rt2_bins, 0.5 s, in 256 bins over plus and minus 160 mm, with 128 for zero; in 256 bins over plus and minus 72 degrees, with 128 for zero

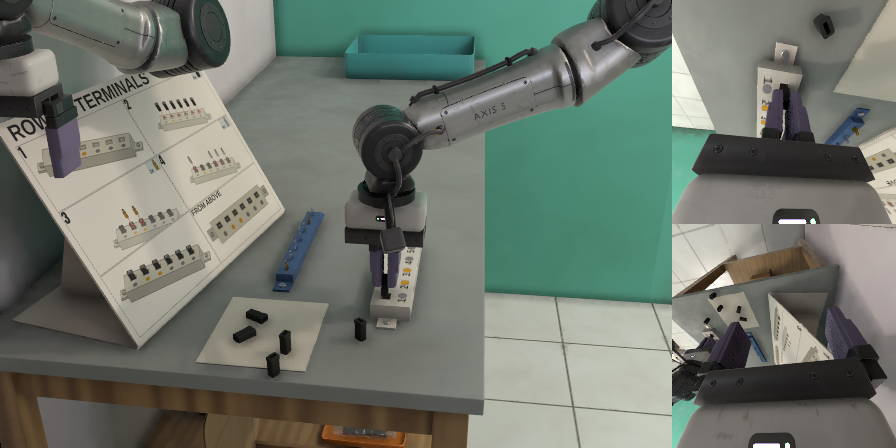R 506 -246 265, 0 0 -100, 0 -100 0, 94. L 308 99 53, 0 0 -100, 0 -100 0, 8. Camera 1155 193 519, -89 -16 -42, -17 99 -2

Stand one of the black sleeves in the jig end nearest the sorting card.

0 128 128 128 128 128 128 0 128 128 119 128 128 128 255
